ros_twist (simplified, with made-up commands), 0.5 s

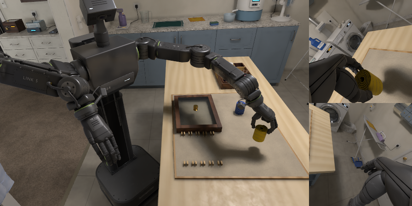R 503 -266 270, 0 0 -100, 100 0 0, 81, tips 13 -10 103, 18 89 104, 3 90 105, -11 90 102, -24 88 86. L 724 303 122, 0 0 -100, -95 -30 0, 44, tips 13 -11 104, 20 -67 105, 5 -66 105, -8 -34 49, -18 -33 45. Base. Camera 922 -401 723, -64 50 -59, 65 76 -7

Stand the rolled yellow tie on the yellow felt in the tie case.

right_twist: {linear: {x: -0.001, y: 0.001, z: 0.000}, angular: {x: 0.00, y: 0.00, z: 0.00}}
right_gripper: {position: 0.081}
right_thumb: {thumb_x: 0.000, thumb_y: 0.000, thumb_z: 0.000}
right_index: {index_x: 0.000, index_y: 0.000, index_z: 0.000}
right_middle: {middle_x: 0.000, middle_y: 0.000, middle_z: 0.000}
right_ring: {ring_x: 0.000, ring_y: 0.000, ring_z: 0.000}
right_little: {little_x: 0.000, little_y: 0.000, little_z: 0.000}
left_twist: {linear: {x: -0.115, y: 0.198, z: 0.039}, angular: {x: 0.00, y: 0.01, z: 0.07}}
left_gripper: {position: 0.029}
left_thumb: {thumb_x: 0.000, thumb_y: 0.000, thumb_z: 0.000}
left_index: {index_x: 0.000, index_y: 0.000, index_z: 0.000}
left_middle: {middle_x: 0.000, middle_y: 0.000, middle_z: 0.000}
left_ring: {ring_x: -0.002, ring_y: -0.002, ring_z: -0.001}
left_little: {little_x: 0.000, little_y: -0.002, little_z: -0.001}
cmd_vel: {linear: {x: 0.000, y: 0.000}, angular: {z: 0.000}}
